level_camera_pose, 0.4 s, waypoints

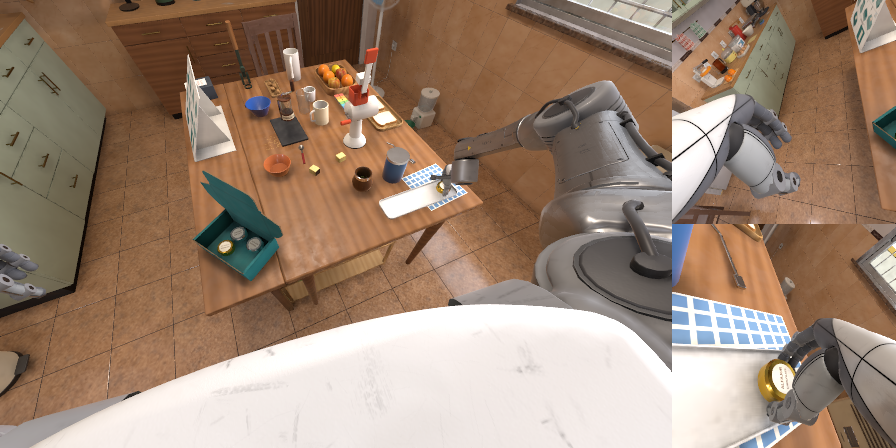R 460 724 632, 15 99 3, 29 -7 96, 56, tips 13 15 134, 25 87 135, 7 88 136, -11 43 71. L -503 359 115, 1 100 0, 82 0 -58, 43, tips 14 -21 134, 25 -80 135, 7 -80 135, -11 -81 132. Base. Head -15 58. Camera 746, 0 85 52, 100 0 0
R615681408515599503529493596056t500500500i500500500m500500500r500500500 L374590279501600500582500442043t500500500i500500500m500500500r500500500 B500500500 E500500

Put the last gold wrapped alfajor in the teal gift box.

R615681408515599503529493596035t501517498i499491499m500490498r500500497 L374590279500600500582500442044m500499500 B500499500
